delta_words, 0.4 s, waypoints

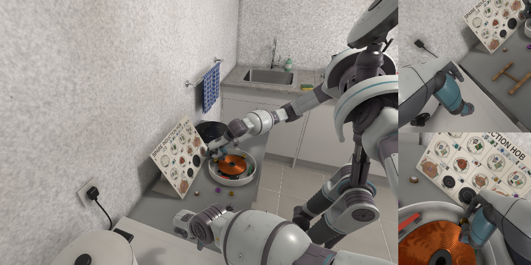R 64 873 992, 0 100 -1, -99 0 17, 8, tips 24 37 133, 27 76 135, 9 56 79. L -66 747 434, -1 100 0, 77 1 -63, 50, tips 21 -10 153, 21 -106 155, 8 -54 93. Base. Camera 1702, -2 56 83, 100 4 0

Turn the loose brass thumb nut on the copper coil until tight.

R right 1 tipaway 1 cw 49 tipleft 1 close 8t501503499i500498499m500499504 L left 1 close 1t500500500i500500500m500500499 B500500500
